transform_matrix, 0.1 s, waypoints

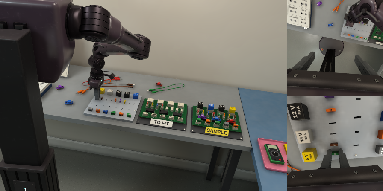R 449 -147 15, 0 0 -100, -99 12 0, 18. L 304 -53 415, 0 0 -100, 0 -100 0, 110. Base. Camera -820 -421 824, 85 1 -52, 5 -100 6
right matrix: -0.121 -0.993 0.002 0.449 -0.993 0.121 -0.001 -0.147 0.001 -0.002 -1.000 0.015; gripper: 0.018
left matrix: 1.000 0.000 -0.002 0.304 0.000 -1.000 0.003 -0.053 -0.002 -0.003 -1.000 0.415; gripper: 0.110
base: 0.000 0.000 0.000

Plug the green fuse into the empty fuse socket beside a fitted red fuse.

right matrix: -0.131 -0.991 -0.004 0.449 -0.991 0.130 0.004 -0.148 -0.003 0.005 -1.000 0.030; gripper: 0.000
left matrix: 1.000 0.000 -0.001 0.304 0.000 -1.000 0.002 -0.053 -0.001 -0.002 -1.000 0.415
base: 0.000 0.001 0.000
